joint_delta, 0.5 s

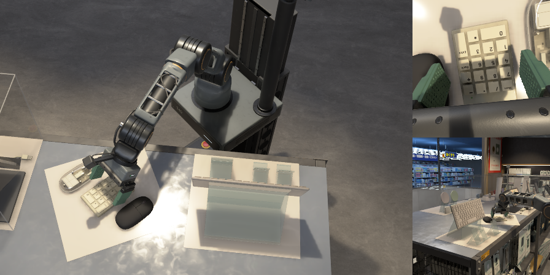R joints -26 31 59 -16 58 -152, 645 240 39, 59 3 -81, 5 -100 0, 94. Torso joints 529. Camera 886 878 1251, -38 -41 -83, -77 64 3

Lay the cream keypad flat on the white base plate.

R470396553491557516500
